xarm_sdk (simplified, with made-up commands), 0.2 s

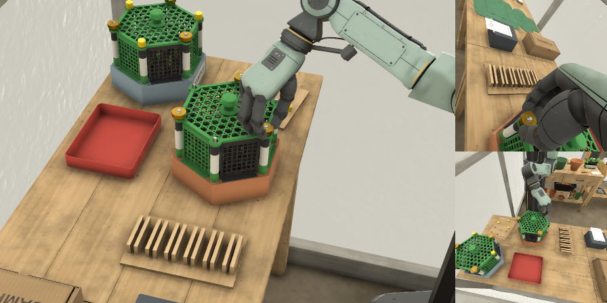R 340 -357 186, 2 0 -100, 100 2 2, 21, tips 19 37 148, 31 77 149, 8 77 149, -13 48 74. Camera 1018 432 1038, -44 -60 -67, -82 57 3
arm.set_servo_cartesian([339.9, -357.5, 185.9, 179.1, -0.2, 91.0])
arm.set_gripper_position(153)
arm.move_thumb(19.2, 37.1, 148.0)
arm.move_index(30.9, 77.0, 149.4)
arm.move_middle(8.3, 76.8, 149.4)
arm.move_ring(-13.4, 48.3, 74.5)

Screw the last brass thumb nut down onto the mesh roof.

arm.set_servo_cartesian([340.8, -357.1, 186.8, 178.7, 0.0, 71.0])
arm.set_gripper_position(39)
arm.move_thumb(21.3, 53.8, 143.0)
arm.move_index(29.9, 68.9, 147.2)
arm.move_middle(7.2, 68.7, 146.0)
arm.move_ring(-13.4, 49.3, 71.5)
